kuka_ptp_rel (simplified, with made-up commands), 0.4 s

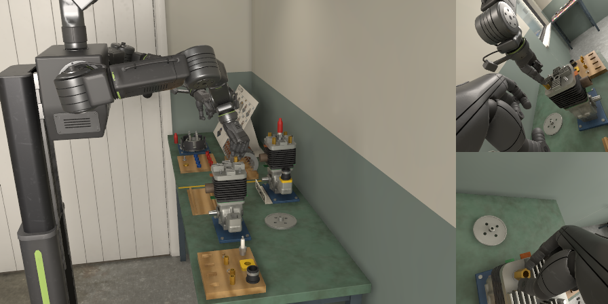R joints 100 -1 -121 81 87 -76 134, 516 33 245, -14 19 -97, 60 -76 -24, 6, tips 11 26 105, 13 51 106, 5 38 53, -8 34 48, -18 35 43. L joints 77 80 -92 114 129 -38 -61, 448 228 313, 12 -29 -95, -35 88 -31, 18, tips 14 -18 90, 14 -60 91, 5 -36 62, -8 -34 55, -18 -32 50. Torso joints 856. Base. Camera 230 -1392 776, 17 93 -34, 98 -18 -2

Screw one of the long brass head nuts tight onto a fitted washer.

R: PTP_REL {A1 -1.09, A2 7.87, A3 2.16, A4 5.05, A5 -6.51, A6 15.94, A7 -46.86}
R: GRIP(12.1)
R: SET_thumb({thumb_x 0.7, thumb_y -3.0, thumb_z 0.0})
R: SET_index({index_x 0.1, index_y 5.7, index_z -0.5})
R: SET_middle({middle_x 0.1, middle_y -0.5, middle_z 4.9})
R: SET_ring({ring_x 0.2, ring_y -0.8, ring_z 5.1})
R: SET_little({little_x 0.0, little_y -0.6, little_z 3.2})
L: PTP_REL {A1 -0.04, A2 -0.08, A3 0.00, A4 -0.14, A5 0.07, A6 -0.02, A7 -0.09}
L: GRIP(18.3)
